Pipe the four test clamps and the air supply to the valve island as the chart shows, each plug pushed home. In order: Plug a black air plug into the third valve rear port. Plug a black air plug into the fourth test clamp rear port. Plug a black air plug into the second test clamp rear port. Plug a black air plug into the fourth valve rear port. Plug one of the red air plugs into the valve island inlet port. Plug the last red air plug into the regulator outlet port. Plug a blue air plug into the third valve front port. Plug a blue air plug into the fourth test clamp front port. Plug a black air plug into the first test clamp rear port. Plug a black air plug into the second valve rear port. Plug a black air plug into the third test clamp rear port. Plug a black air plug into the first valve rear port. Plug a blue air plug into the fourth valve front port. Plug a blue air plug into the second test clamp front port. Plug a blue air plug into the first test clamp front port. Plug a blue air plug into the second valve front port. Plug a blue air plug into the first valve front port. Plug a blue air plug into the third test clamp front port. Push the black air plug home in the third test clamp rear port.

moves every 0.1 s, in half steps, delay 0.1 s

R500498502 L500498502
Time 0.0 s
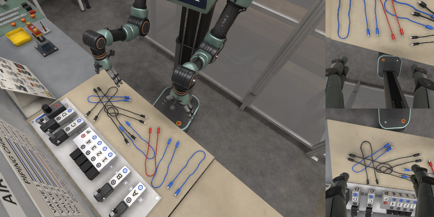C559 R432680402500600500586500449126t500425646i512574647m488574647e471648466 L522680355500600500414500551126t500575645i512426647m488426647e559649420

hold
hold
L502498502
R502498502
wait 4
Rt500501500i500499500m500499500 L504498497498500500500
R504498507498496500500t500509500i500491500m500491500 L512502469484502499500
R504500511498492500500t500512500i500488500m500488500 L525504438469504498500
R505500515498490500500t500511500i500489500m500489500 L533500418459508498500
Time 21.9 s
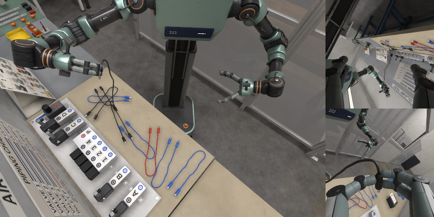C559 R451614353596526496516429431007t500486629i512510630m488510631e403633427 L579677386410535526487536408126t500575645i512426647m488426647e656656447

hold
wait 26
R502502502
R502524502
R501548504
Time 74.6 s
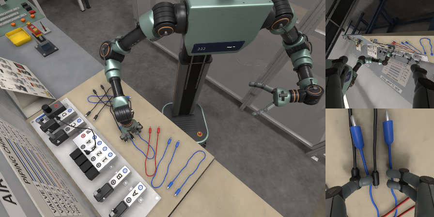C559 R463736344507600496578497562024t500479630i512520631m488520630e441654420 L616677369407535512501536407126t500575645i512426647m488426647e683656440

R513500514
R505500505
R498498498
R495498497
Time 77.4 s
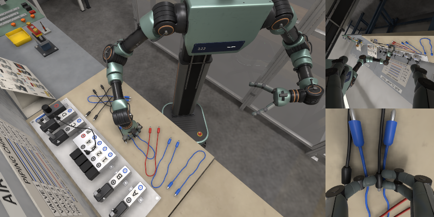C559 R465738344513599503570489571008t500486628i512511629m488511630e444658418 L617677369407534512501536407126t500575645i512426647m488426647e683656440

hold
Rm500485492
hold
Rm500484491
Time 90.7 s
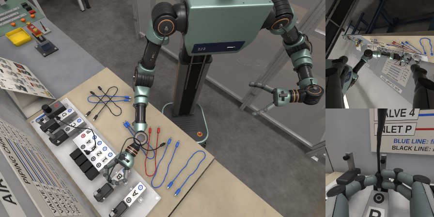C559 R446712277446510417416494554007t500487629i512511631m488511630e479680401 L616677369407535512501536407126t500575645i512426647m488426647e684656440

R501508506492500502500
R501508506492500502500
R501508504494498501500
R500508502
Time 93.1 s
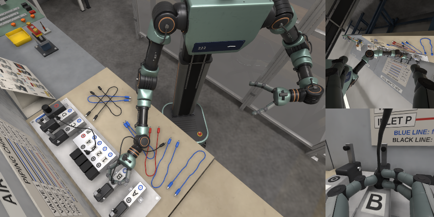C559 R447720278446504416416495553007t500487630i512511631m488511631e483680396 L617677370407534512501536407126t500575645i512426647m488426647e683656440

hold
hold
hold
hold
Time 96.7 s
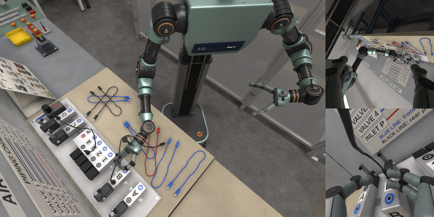C559 R456711293449504414436566541024t500479630i512521631m488520631e481682418 L616677369407534512501536407126t500575645i512426647m488426647e683656440

R536498560483500475500
R545500573
R548498578
R548498576
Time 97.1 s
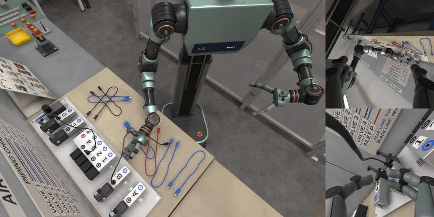C559 R463711305450503413455584529024t500479630i512521631m488520631e484681430 L616677369407534513501536407126t500575645i512426647m488426647e683656440

R534498557
R516498528
hold
hold
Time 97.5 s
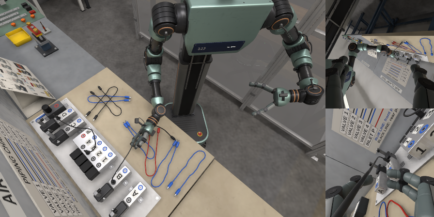C559 R471710316450503413455584529024t500479630i512521631m488520631e490680440 L617677369407534512501536407126t500575645i512426647m488426647e683656440

hold
hold
R495498507518498529500
R490498512536498560500
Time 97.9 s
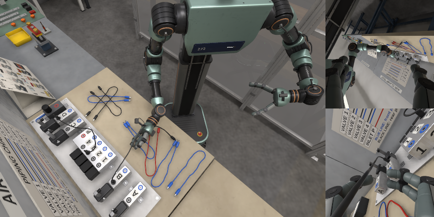C559 R470711316450503413455584529024t500479630i512521631m488520631e490680440 L616677369407534512501536407126t500575645i512426647m488426647e683656440

R483500518547498583500
R476500523553496592500
R469500530555496593500
R465498538555496595500
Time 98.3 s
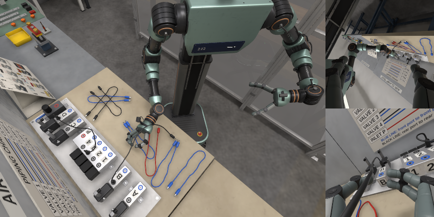C559 R467711319450503413420537547024t500479630i512521631m488520631e487678442 L616677369407534512501536407126t500575645i512426647m488426647e683656440

R459498541553498592500
R457498541546498581500
R459498539534498561500
R467498531521498537500
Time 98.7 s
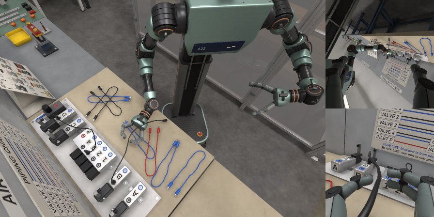C559 R459711327450503413419464546024t500479630i512521631m488520631e477673447 L616677369407534512501536407126t500575645i512426647m488426647e683656440

R481498518509500517500
hold
hold
hold
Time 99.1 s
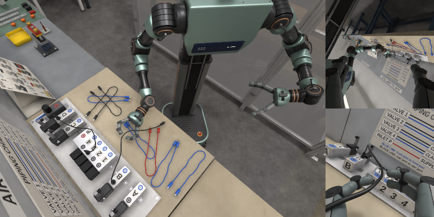C559 R455710331450503413426446540024t500479630i512521631m488520631e472670450 L616677369407535512501536407126t500575645i512426647m488426647e683656440

R498500502500500500500
R497500505502500500500
R491502518517500491500
R487504529531498480500
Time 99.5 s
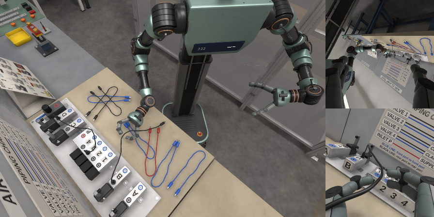C559 R455711331450504413426446540024t500479630i512521631m488520631e472670450 L616677369407534512501536407126t500575645i512426647m488426647e683656440

R487506537538496474500
R485506538538496474500
R487506535536496477500
R488506531535496479500
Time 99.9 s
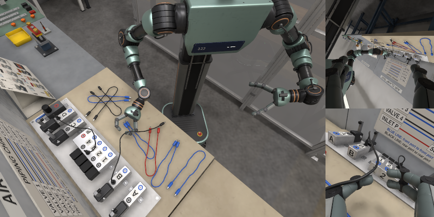C559 R452712338455532417417451526024t500479630i512521631m488520631e454656452 L616677369407534512501536407126t500575645i512426647m488426647e683656440

R490506524529498482500
R493506518522500488500
R495502515517500491500
R493500516515500491500
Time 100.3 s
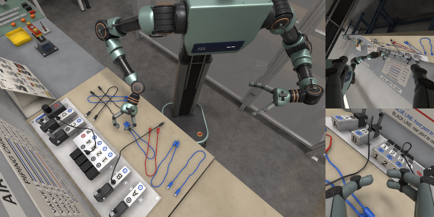C559 R450714343462554425411457514024t500479630i512521631m488520631e435637440 L616677369407534512501536407126t500575645i512426647m488426647e683656440

R492500514515500491500
R494502511513500491500
R499502506
R502500502504500499500
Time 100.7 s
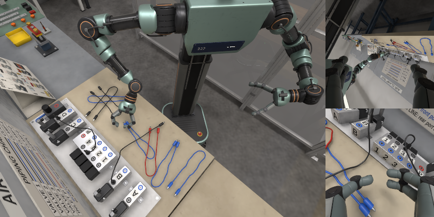C559 R449715346467564431408462509024t500479630i512521631m488520631e425620419 L616677369407535512501536407126t500575645i512426647m488426647e683656440

hold
hold
R498498502
R502498498497502496500
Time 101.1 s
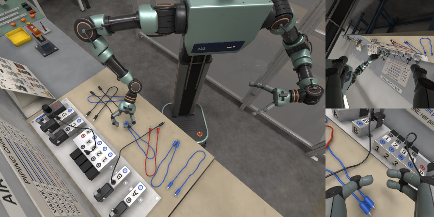C559 R449715346467565432408462509024t500479630i512521631m488520631e425618417 L616677369407535512501536407126t500575645i512426647m488426647e683656440

R513498493489504486500
R524498487483508475500
R533496483479508467500
R541496482477504464500
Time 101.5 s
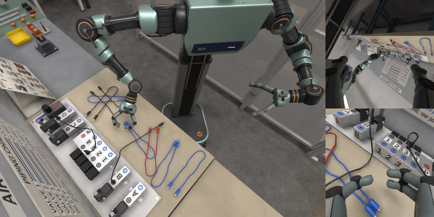C559 R452715344471564429405472514024t500479630i512521631m488520631e426621421 L616677369407535512501536407126t500575645i512426647m488426647e683656440

R553498477475494458500
R566498471477484456500
R575496469483472456500
R580494472490466459500
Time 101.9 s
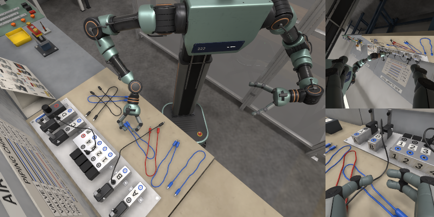C559 R463715339491557418401503513024t500479630i512521631m488520631e429629432 L616677369407535512501536407126t500575645i512426647m488426647e683656440

R578496481492472459500i500499500
R573498486496480460500
R574496492501476465500
R572494494505470473500
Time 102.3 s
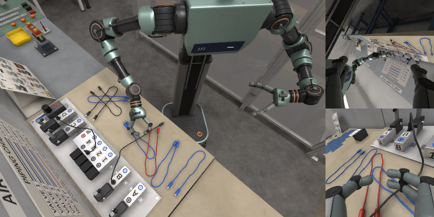C559 R480714334522550416406532494024t500479630i512520631m488520631e433635436 L616677369407535512501536407126t500575645i512426647m488426647e683656440

R553496498507476484500
R531498500507484493500
R523498504505488495500
R519496504503490495500
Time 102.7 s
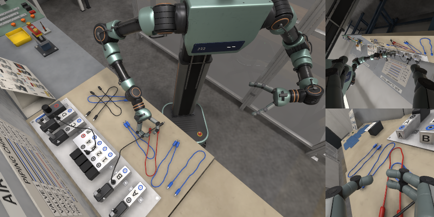C559 R491713334543549424413545481024t500479630i512520631m488520631e435640436 L616677369407535512501536407126t500575645i512426647m488426647e683656440

R521494504503490495500
R525494501503490495500
R523498502505492495500
R521500502507492496500
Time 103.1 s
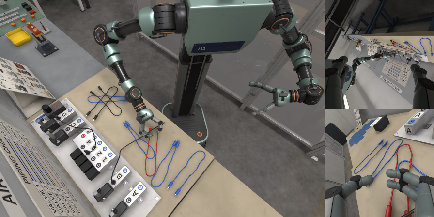C559 R496713334550549429416549475024t500479630i512520631m488520631e435641435 L616677369407535512501536407126t500575645i512426647m488426647e683656440

R525498503507490496500
R551496512515482493500
R578494521527474491500
R590494533536474495500
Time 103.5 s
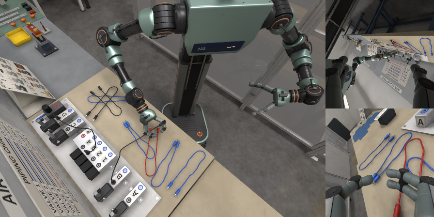C559 R503713336558552437421554472024t500479630i512520631m488520631e438645435 L616677369407535512501536407126t500575645i512426647m488426647e683656440

R590494542543482500500
R577496548548496505500
R561498551551508510500
R536500546550522517500
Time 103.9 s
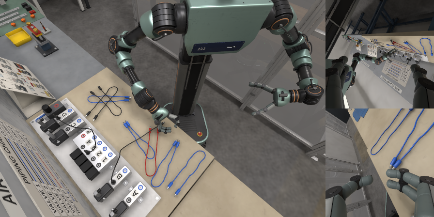C559 R521712344565566461424562480024t500479630i512520631m488520631e450659437 L616677369407535512501536407126t500575645i512426647m488426647e683656440

R514504538547532519500
R494508530543538522500
R480510524539540523500
R469512518535540524500
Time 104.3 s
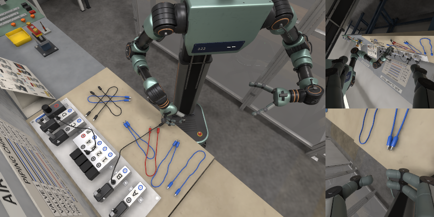C559 R525714353548584475417552517024t500479630i512520631m488520631e468672441 L617677369407535512501536407126t500575645i512426647m488426647e683656440

R458518516534540526500
R452520516532538526500
R451522518532538526500
R453524519529536525500
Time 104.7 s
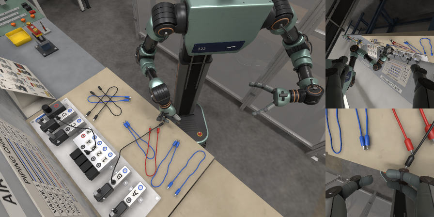C559 R517718356526596486419529551024t500479630i512520631m488520631e479677439 L617677369407534512501536407126t500575645i512426647m488426647e683656440

R455524521527532523500
R461524522524526520500
R469522520520520517500
R482514514512512510500
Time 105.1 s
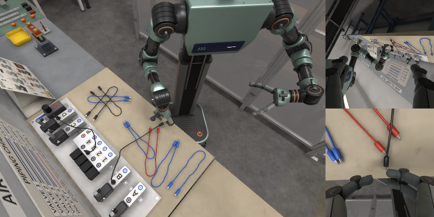C559 R507723360508600501431505573024t500479630i512520631m488520631e483680435 L617677369407534512501536407126t500575645i512426647m488426647e683656440

hold
hold
hold
R488524492500498502500
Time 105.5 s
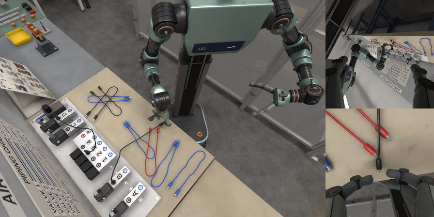C559 R505725362504600506436497576024t500479630i512520631m488520631e485680434 L617677369407534512501536407126t500575645i512426647m488426647e683656440

R481548485
R484552489500498500500
R493536497
R498518502
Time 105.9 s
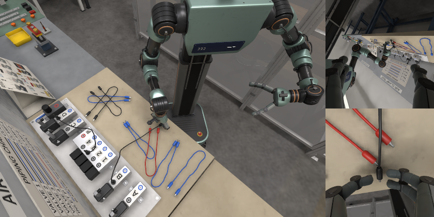C559 R503733360503600507435497576024t500479630i512520631m488520631e484680433 L616677369407534512501536407126t500575645i512426647m488426647e683656440

hold
hold
hold
R498504502491500508500
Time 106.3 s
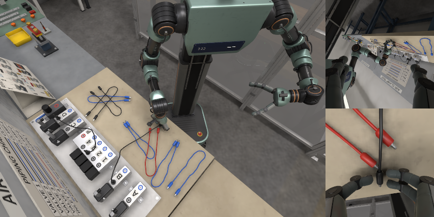C559 R503735360503600507434497575024t500479630i512520631m488520631e484680434 L617677369407534512501536407126t500575645i512426647m488426647e683656440

R498508502485500515500
R500510502488502513500
R500510502495502507500
R498508500498500502500
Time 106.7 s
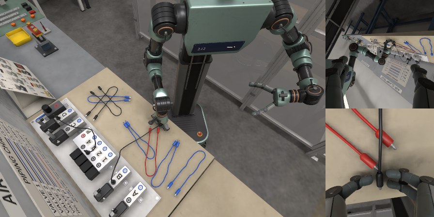C559 R503737360496600500435498576024t500479630i512520631m488520631e491681438 L616677369407534512501536407126t500575645i512426647m488426647e683656440

hold
hold
Rt500504500i500496500m500496500
Rt500505500i500495500m500495500
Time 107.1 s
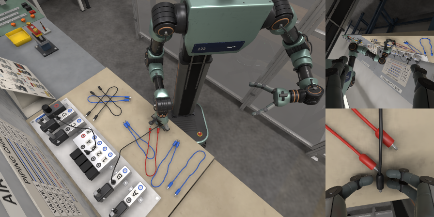C559 R502738360495600499435497576024t500479630i512520631m488520631e492681438 L616677369407534512501536407126t500575645i512426647m488426647e683656440

Ri500495500m500495500
Rt500503500i500495500m500495500
R498500502t500503500i500495500m500495500
Rt500503500i500495500m500495500
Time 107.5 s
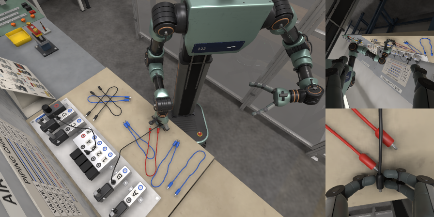C559 R502738360495600499435497576013t500484630i512514631m488515631e492681438 L617677369407534512501536407126t500575645i512426647m488426647e683656440

Rt500499500i500499500m500499500
Rt500506496i500495497m500495497
Rt500513490i500490493m500490493
Rt500518487i500486491m500485491
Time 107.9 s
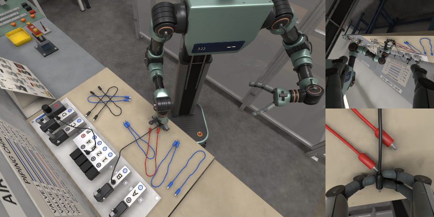C559 R502738360495600499435497576010t500485630i512512631m488512631e492681439 L617677369407534512501536407126t500575645i512426647m488426647e683656440

Rt500516490m500486492
Rt500516491i500485492m500485492
hold
hold
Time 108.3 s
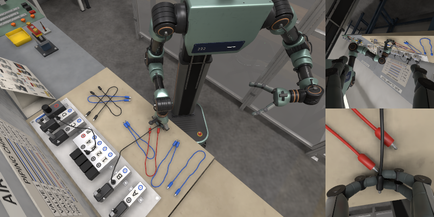C559 R502738360495600499435497576006t500488627i512511630m488512630e492681439 L617677369407534512501536407126t500575645i512426647m488426647e683656440

Rt500516490i500484491m500484491
hold
R498496500
R492484491498498502500
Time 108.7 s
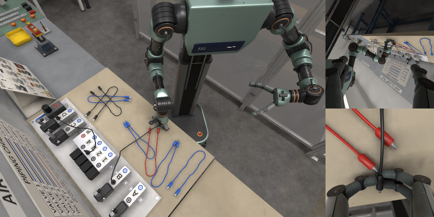C559 R502738360495600499435497576006t500488627i512511630m488512630e492681439 L617677369407534512501536407126t500575645i512426647m488426647e683656440

R484470481494494503500
R470466463491490508500
R457470447488486511500
R447470435484482513500
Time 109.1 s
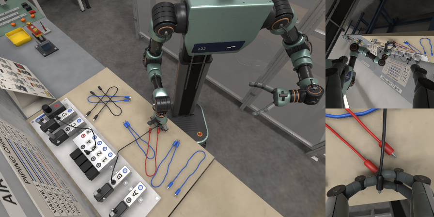C559 R499733355492600496432498573006t500488627i512511630m488512630e488681436 L617677369407534512501536407126t500575645i512426647m488426647e683656440

R441466428481480516500
R440462424481480516500
R438458424481478518500
R437456427481478518500
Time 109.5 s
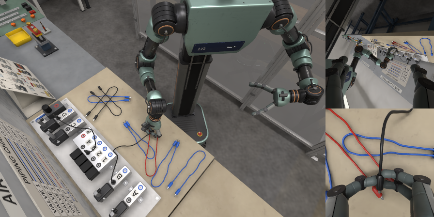C559 R487726340483597482423499564006t500488627i512511630m488512630e477680427 L616677369407534512501536407126t500575645i512426647m488426647e683656440

R437456429481480518500
R439454428481480518500
R439454430479478518500
R437452429479478518500
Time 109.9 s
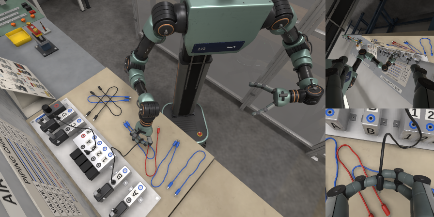C559 R474717324475591466414496551006t500488627i512511630m488512630e464675418 L616677369407534512501536407126t500575645i512426647m488426647e683656440

R438454433481478516500
R436452431481476516500
R436452433481474516500
R432454432478472514500
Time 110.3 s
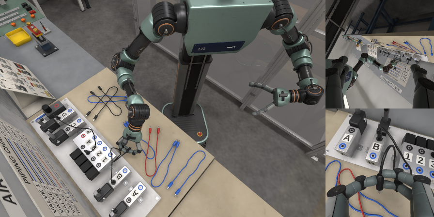C559 R461707308472582450408491537006t500488627i512511630m488511630e451665412 L616677369407534512501536407126t500575645i512426647m488426647e683656440

R430458434478472512500
R425460437475470509500
R424464444473468505500
R422470456471468500500
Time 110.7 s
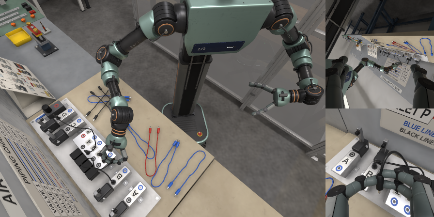C559 R446698293477570432403487519006t500488627i512511630m488511630e437649409 L616677369407534512501536407126t500575645i512426647m488426647e684656440

R424474468472468493500
R425476482473472489500
R422476499469478488500
R423478511465484488500
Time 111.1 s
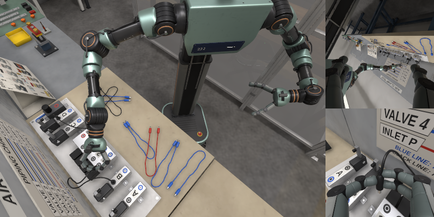C559 R431693285496556417400492499006t500488627i512511630m488511630e428630407 L616677369407535512501536407126t500575645i512426647m488426647e684656440

R439486522471486489500
R454492527478492494500
R465494527481496498500
R465494527482500500500
